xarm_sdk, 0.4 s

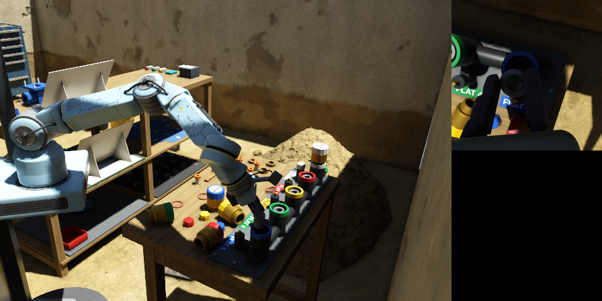R 643 -466 144, 50 -20 -85, -36 -93 1, 30. Base. Camera 341 -1201 674, 25 88 -41, 97 -26 3
arm.set_servo_cartesian([643.2, -465.8, 143.9, 179.5, -32.3, -21.0])
arm.set_gripper_position(350)
base.move(0.0, 0.0, 0.0)

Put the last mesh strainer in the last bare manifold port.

arm.set_servo_cartesian([650.8, -468.7, 115.6, 178.9, -32.3, -20.7])
arm.set_gripper_position(319)
base.move(-0.1, 0.1, 0.0)
